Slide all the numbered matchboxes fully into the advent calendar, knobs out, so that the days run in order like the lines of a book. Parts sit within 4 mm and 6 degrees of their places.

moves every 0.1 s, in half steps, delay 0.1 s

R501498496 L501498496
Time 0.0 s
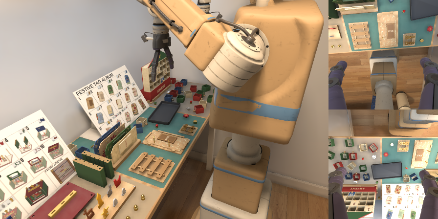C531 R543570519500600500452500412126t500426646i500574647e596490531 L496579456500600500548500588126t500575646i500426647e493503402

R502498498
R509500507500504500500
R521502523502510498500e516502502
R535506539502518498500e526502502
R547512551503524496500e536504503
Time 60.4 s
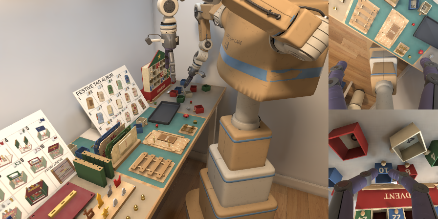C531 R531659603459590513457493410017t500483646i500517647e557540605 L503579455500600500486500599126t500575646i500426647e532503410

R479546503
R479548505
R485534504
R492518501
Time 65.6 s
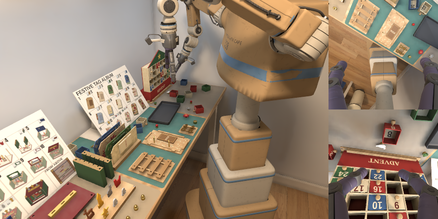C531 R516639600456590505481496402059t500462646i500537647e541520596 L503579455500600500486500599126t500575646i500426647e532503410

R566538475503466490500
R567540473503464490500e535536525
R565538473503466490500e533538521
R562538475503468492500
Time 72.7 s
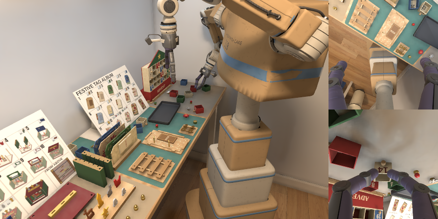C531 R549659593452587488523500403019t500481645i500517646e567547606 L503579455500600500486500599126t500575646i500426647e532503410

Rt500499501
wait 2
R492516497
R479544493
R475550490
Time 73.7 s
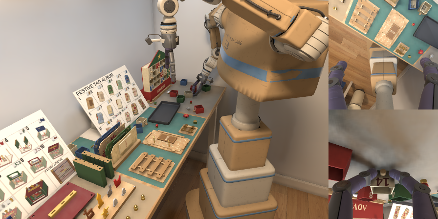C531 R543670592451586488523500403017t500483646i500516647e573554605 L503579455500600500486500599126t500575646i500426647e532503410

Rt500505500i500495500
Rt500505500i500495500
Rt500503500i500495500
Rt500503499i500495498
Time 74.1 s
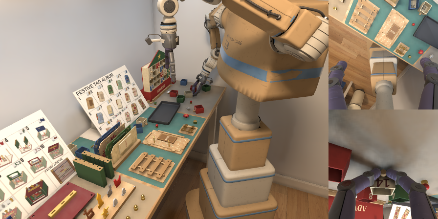C531 R543670592451587488523500403009t500488647i500513647e573554605 L503579455500600500486500599126t500575646i500426647e533503410

Rt500506497i500490495
R502474498i500490495
R500440498i500491497
R489422490500508502500t500505498i500494498
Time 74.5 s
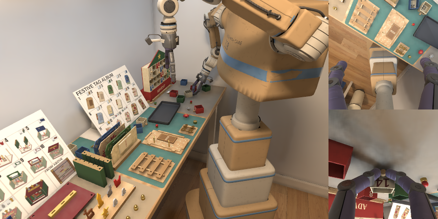C531 R543665592452587489523500403007t500488646i500511646e569550606 L503579456500600500486500599126t500575646i500426647e533503410

R472420482499516504500t500506498i500493498
R453436475499526504500i500491497e458458496 Le501500506
R440454469499534506500t500507497i500490496
R432462466501538506500t500505498i500492497
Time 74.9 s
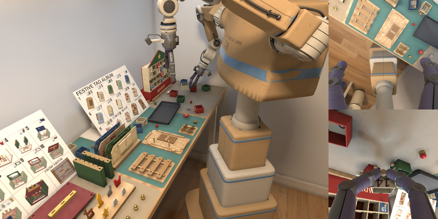C531 R533652588448586497506500400007t500488646i500512647e560540606 L503579455500600500486500599126t500575646i500426647e533503410

R435464464501538506500t500504499i500494498
R433464464499538506500
R431466462499540506500
R434468466499540504500
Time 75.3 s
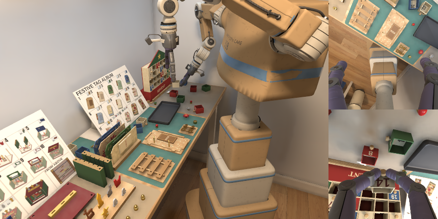C531 R517644580447583514474500403007t500488647i500512647e558540605 L503579455500600500486500599126t500575646i500426647e533503410

R438472471499538504500
R432474484499528504500i500493497
R423478501501518504500t500505498i500492497
R429484518502508500500t500506497i500491496
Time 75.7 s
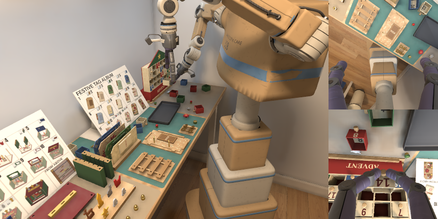C531 R503640578447582524458499409007t500488647i500512647e559545605 L503579455500600500486500599126t500575646i500426647e533503410

R444492526500504498500t500507497i500490496
R467496521i500489496
R489498508i500490496
R500498500t500504498i500493497
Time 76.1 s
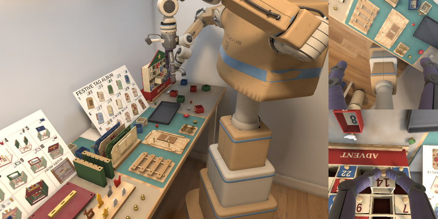C531 R494640582448582525456499410007t500488646i500512647e560549605 L503579455500600500486500599126t500575646i500426647e533503410

Ri500494498
hold
R500496498
R498494500500498498500
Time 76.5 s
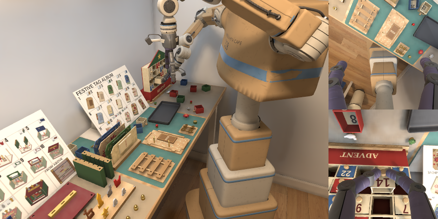C531 R494640582449582525456499410007t500488646i500512647e560550605 L503579455500600500486500599126t500575646i500426647e533503410

R492494503
R487496506
R489496504
R496496501498500500500
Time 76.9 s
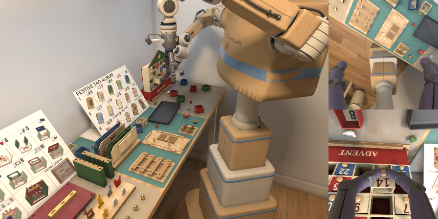C531 R492639583449583524457500410007t500488646i500512647e559551605 L503579455500600500486500599126t500575646i500426647e533503410

hold
hold
hold
hold
R485496508
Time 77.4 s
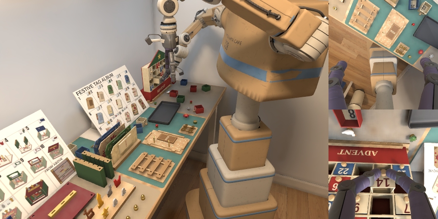C531 R491639583449583523457499410007t500488646i500512647e559550605 L503579455500600500486500599126t500575646i500426647e533503410

R467498515
R461498518
R467496515t500503499i500495498
R478496511t500501500i500498500
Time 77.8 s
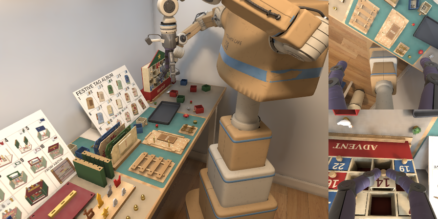C531 R484640587449583523457499410007t500488646i500512647e559556604 L503579455500600500486500599126t500575646i500426647e533503410

R491496505t500499500i500501500
Rt500497500i500503500
R507496497t500495500i500505500
R530498486t500493499i500507499
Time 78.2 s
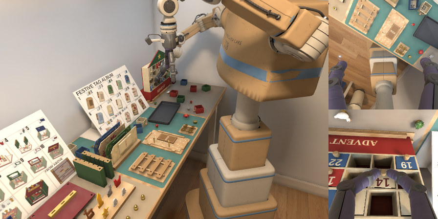C531 R483640587449583523457499410013t500485646i500514647e559556603 L503579455500600500486500599126t500575646i500426647e533503410

R556500476502496500500t500498500i500503500
R570506478502476498500
R571516486503452494500i500499500
R567522496503430492500
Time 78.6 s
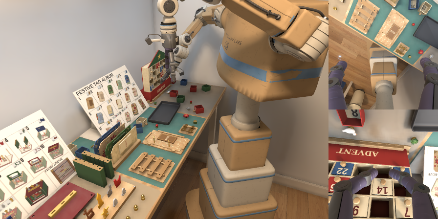C531 R495642583448584516473502404019t500483646i500518647e558542605 L503579455500600500486500599126t500575646i500426647e533503410

R562526505503418494500
R563528511503414494500
R567532512505412495500i500499500
R565532512507412495500
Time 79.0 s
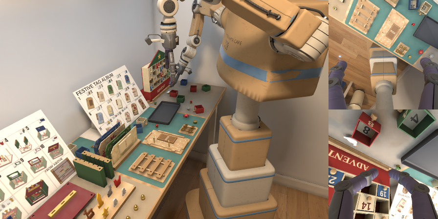C531 R508649584452587488532504405018t500483646i500517647e554534604 L503579455500600500486500599126t500575646i500426647e533503410

R557530510508412497500
R555528508508412497500
R554526506508416497500
R550524505508424499500
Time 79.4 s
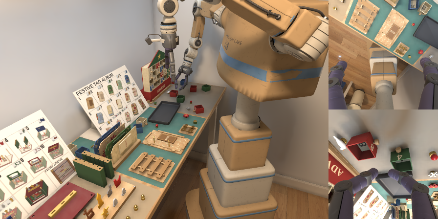C531 R520656586468589467581508442017t500483646i500516647e556538605 L503579455500600500486500599126t500575646i500426647e533503410

R540518504506440499500
R526510502504464499500
hold
hold
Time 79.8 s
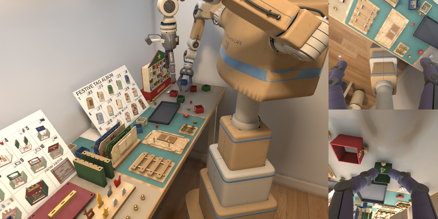C531 R526659587479590462594509468017t500483646i500516647e557540605 L503579455500600500486500599126t500575646i500426647e533503410

hold
R496522489502500500500
R489544478
R491546476
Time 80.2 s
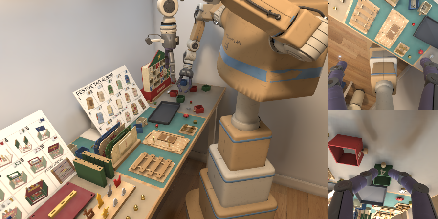C531 R524664585478590462594509468017t500483646i500516647e562547606 L503579455500600500486500599126t500575646i500426647e533503410

R495532481e537564495
R498518488502498498500
R501508494t500506500i500494500
R499502496
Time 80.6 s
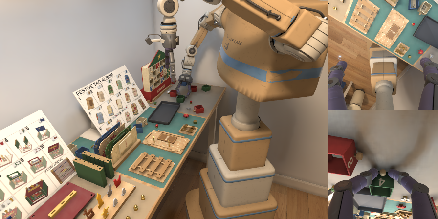C531 R523669582480590463595508469015t500484646i500516647e567556605 L503579455500600500486500599126t500575646i500426647e533503410

Rt500506500i500494500
R502498498t500501500i500499500
Rt500504498i500494498
Rt500507496i500489495
R502492498
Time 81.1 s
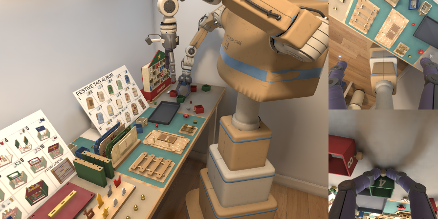C531 R523670582480591463595508469008t500488646i500512647e567557605 L503579455500600500486500599126t500575646i500426647e533503410

R504462503t500507497
R502430502500504502500t500505499i500493498
R500412500500520502500t500503499i500495498e412378493 Le501498506
R500408502498544502500t500504499e430396482
